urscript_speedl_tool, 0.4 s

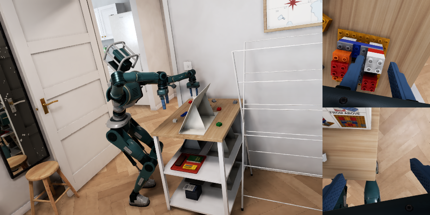R -56 533 1583, 0 100 0, -20 0 -98, 110. L 201 663 2118, 0 100 1, -91 0 42, 42. Base. Camera 1531, -6 33 94, 99 17 0

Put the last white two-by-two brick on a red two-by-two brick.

speedl(in_tool([0.000, 0.000, 0.000, 0.00, 0.00, 0.00]), a=5) # right
rq_move(0) # right
speedl(in_tool([0.224, 0.034, -0.019, 0.02, -0.01, 0.78]), a=5) # left
rq_move(134) # left
set_base([0.000, 0.000, 0.000])
